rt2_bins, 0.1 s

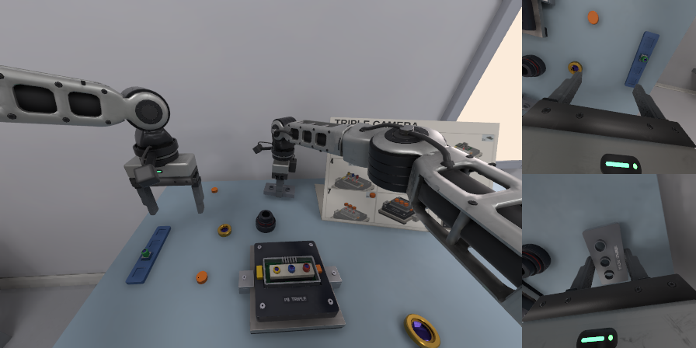R 607 -133 31, 0 0 -100, 95 -32 0, 51. L 442 140 122, 0 0 -100, 6 100 0, 92. Base. Camera 130 -11 385, 85 -10 -52, -12 -99 0

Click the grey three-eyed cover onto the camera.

0 117 130 142 128 128 130 159 128 128 128 128 128 128 42 128 128 128
